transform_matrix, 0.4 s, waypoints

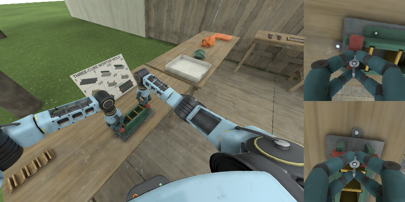R 595 -149 95, 0 0 -100, -81 -59 0, 0, tips 19 -5 130, 19 9 130, -19 6 130, -19 -8 129. L 479 56 94, 1 -1 -100, 59 -81 1, 0, tips 19 8 129, 19 -6 131, -19 -9 130, -19 6 130. Base. Camera 127 -28 642, 62 -24 -75, -36 -93 0
right matrix: 0.593 -0.805 -0.001 0.595 -0.805 -0.593 0.002 -0.149 -0.002 -0.001 -1.000 0.095; gripper: 0.000; thumb: 0.019 -0.005 0.130; index: 0.019 0.009 0.130; middle: -0.019 0.006 0.130; ring: -0.019 -0.008 0.129
left matrix: 0.808 0.589 0.006 0.479 0.589 -0.808 -0.005 0.056 0.002 0.008 -1.000 0.094; gripper: 0.000; thumb: 0.019 0.008 0.129; index: 0.019 -0.006 0.131; middle: -0.019 -0.009 0.130; ring: -0.019 0.006 0.130
base: 0.000 0.000 0.000

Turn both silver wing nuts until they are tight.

right matrix: 0.606 -0.795 0.005 0.594 -0.795 -0.606 -0.006 -0.149 0.008 -0.001 -1.000 0.096; thumb: 0.019 -0.008 0.130; index: 0.019 0.011 0.130; middle: -0.019 0.009 0.130; ring: -0.019 -0.010 0.130
left matrix: 0.799 0.601 -0.002 0.480 0.601 -0.799 0.003 0.058 0.000 -0.004 -1.000 0.097; thumb: 0.019 0.011 0.130; index: 0.019 -0.008 0.131; middle: -0.019 -0.011 0.130; ring: -0.019 0.008 0.130
